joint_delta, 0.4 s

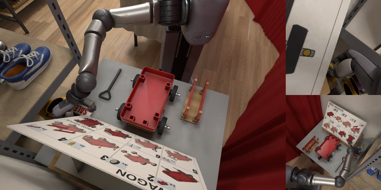R joints 130 92 42 87 37 54 -90, 479 -605 37, 33 -17 -93, 32 -90 28, 2, tips 13 28 104, 14 49 105, 5 37 56, -9 34 51. Torso joints 651. Base. Camera 732 -312 653, -51 3 -86, 6 100 0

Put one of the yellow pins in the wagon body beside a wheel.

R508504510503505511483498t501512496i501489496m500500497r500502497 B500500500
